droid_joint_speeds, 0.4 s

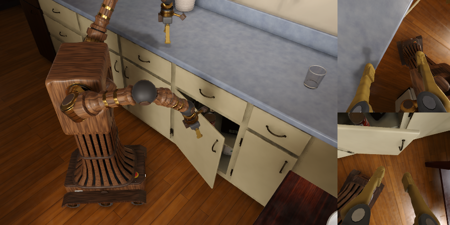R joints 120 14 26 89 -60 -24 33, 576 -161 723, 31 13 -94, 29 -96 -3, 44. L joints 156 30 40 90 -39 -88 34, 439 233 1054, 0 0 -100, 0 -100 0, 100. Torso joints 230. Camera 373 -1069 1787, 4 70 -71, 100 -5 1

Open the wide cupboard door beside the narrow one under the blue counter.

[-0.62, -0.03, 0.01, -0.59, -0.23, 0.44, -0.25, 0.56, 0.00, 0.00, 0.00, -0.01, 0.00, -0.01, 0.00, 0.00, -0.003]
